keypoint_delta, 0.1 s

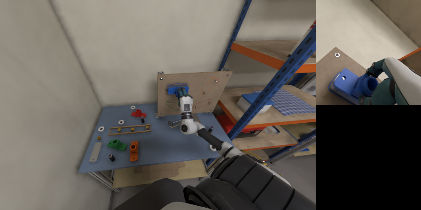R 139 399 552, -10 -1 100, -1 -100 -1, 38, tips 16 20 124, 24 72 125, 5 73 125, -10 43 56, -22 42 51. Base. Head -30 42. Camera 1544, 0 67 74, 100 0 0

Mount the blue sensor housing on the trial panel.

R500500503500484499500514499t503534489i498483496m500484495r500500500l500500500 B500500500
